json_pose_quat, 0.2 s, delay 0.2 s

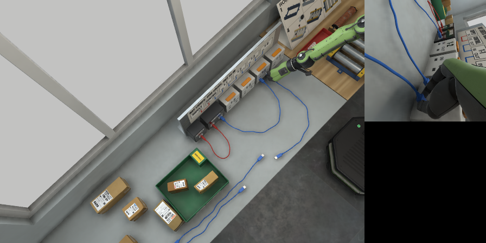R 299 -701 44, -4 -58 -81, 100 -9 2, 1, tips 16 36 124, 16 59 126, 7 45 63, -10 43 56. Base. Camera 1021 -279 1621, -13 -34 -93, -72 68 -15
{"arm": {"position": [0.299, -0.701, 0.044], "rotation": [0.214, 0.706, 0.639, -0.219], "gripper": 0.001, "thumb": [0.016, 0.036, 0.124], "index": [0.016, 0.059, 0.126], "middle": [0.007, 0.045, 0.063], "ring": [-0.010, 0.043, 0.056]}, "base": [0.000, 0.000, 0.000]}

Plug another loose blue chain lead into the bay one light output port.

{"arm": {"position": [0.295, -0.710, 0.043], "rotation": [0.216, 0.704, 0.638, -0.222], "gripper": 0.000, "thumb": [0.022, 0.071, 0.105], "index": [0.023, 0.022, 0.105], "middle": [0.007, 0.045, 0.062]}}
